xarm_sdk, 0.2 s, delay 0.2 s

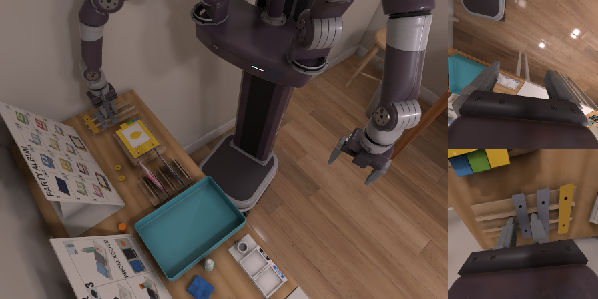R 422 -421 835, -1 0 -100, 96 -28 -1, 32. L 302 453 1110, 0 0 -100, 0 100 0, 94. Base. Camera 828 361 1765, -48 -27 -83, -56 82 6
right.set_servo_cartesian([421.6, -421.3, 834.6, -179.5, 0.0, 73.5])
right.set_gripper_position(288)
left.set_servo_cartesian([301.8, 452.5, 1110.0, -180.0, -0.1, 180.0])
left.set_gripper_position(850)
base.move(0.0, 0.0, 0.0)

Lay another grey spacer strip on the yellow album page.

right.set_servo_cartesian([421.2, -421.7, 826.1, -179.8, 0.4, 73.5])
